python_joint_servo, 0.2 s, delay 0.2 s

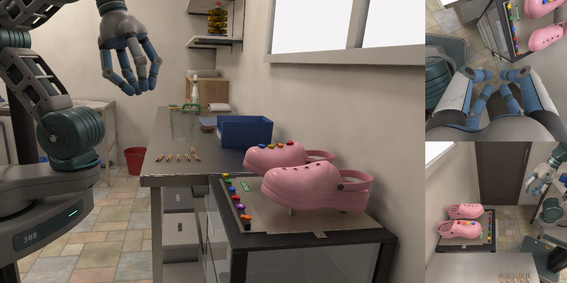R joints -49 37 -45 110 -23 95 71, 328 179 309, 34 4 -94, 76 -59 25, 27, tips 0 -23 158, 23 0 157, 0 23 157, -23 0 157. Torso joints 569. Base. Camera 717 -354 366, -35 90 -27, 93 37 3
arm.servo_j([-0.852, 0.639, -0.794, 1.929, -0.402, 1.667, 1.236])
arm.gripper.move(0.027)
arm.move_thumb(0.000, -0.023, 0.158)
arm.move_index(0.023, 0.000, 0.157)
arm.move_middle(0.000, 0.023, 0.157)
arm.move_ring(-0.023, 0.000, 0.157)
torso.move(0.569)
base.move(0.000, 0.000, 0.000)

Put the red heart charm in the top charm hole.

arm.servo_j([-0.856, 0.647, -0.791, 1.929, -0.409, 1.664, 1.241])
arm.gripper.move(0.028)
arm.move_index(0.024, 0.000, 0.158)
arm.move_middle(0.000, 0.024, 0.158)
arm.move_ring(-0.023, 0.000, 0.158)
base.move(0.034, 0.000, -0.001)
